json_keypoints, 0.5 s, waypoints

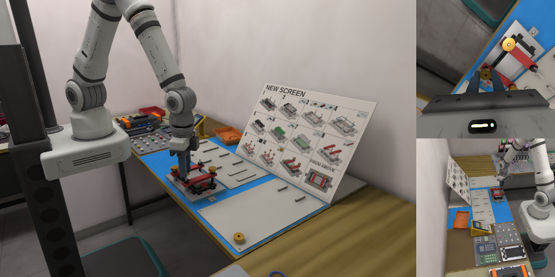R 242 -400 907, 0 0 -100, 74 67 0, 26. Base. Camera -90 -1068 1305, 49 79 -37, 84 -54 -3
{"arm": {"points": [242.6, -399.8, 1027.3, 225.4, -415.0, 907.3, 259.2, -384.3, 907.2]}, "base": [0.0, 0.0, 0.000]}

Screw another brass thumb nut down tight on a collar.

{"arm": {"points": [241.8, -399.7, 1020.2, 228.3, -412.7, 900.1, 256.6, -387.1, 900.2]}, "base": [0.1, 0.0, 0.000]}
